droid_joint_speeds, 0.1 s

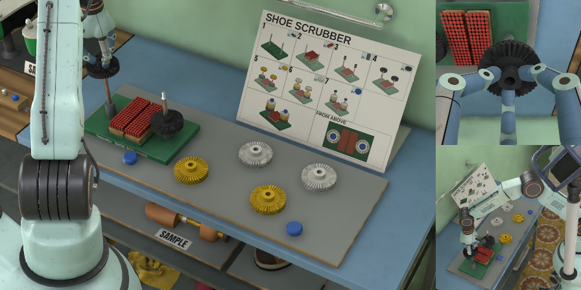R joints -46 36 82 -8 56 -22, 402 411 215, 3 0 -100, 32 95 1, 23, tips 0 -18 146, 18 11 146, -17 9 147. Torso joints 280. Base. Camera -464 -836 1274, 52 52 -68, 68 -73 -4

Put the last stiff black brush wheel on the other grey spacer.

[0.00, 0.09, 0.05, -0.03, -0.14, 0.03, 0.95, 0.000, 0.000, 0.000, 0.000, 0.000, 0.000, 0.000, 0.000, 0.000, 0.000, 0.000, 0.000, 0.00]
